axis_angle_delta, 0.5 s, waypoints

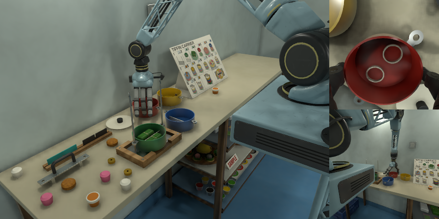R 764 -50 46, -1 -1 -100, -64 77 0, 126, tips 0 -77 176, 30 112 167, 0 72 178, -30 114 166. Base. Camera -72 759 592, 59 -67 -45, -76 -64 -4

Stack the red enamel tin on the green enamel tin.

position: 0.0 0.1 3.0; rotation: 0.00 0.06 -1.00 1.0; gripper: 11.1; thumb: 0.0 1.4 0.2; index: 0.0 -1.2 0.7; middle: 0.0 -2.2 0.2; ring: 0.0 -1.5 0.9
base: 0.0 0.0 0.0
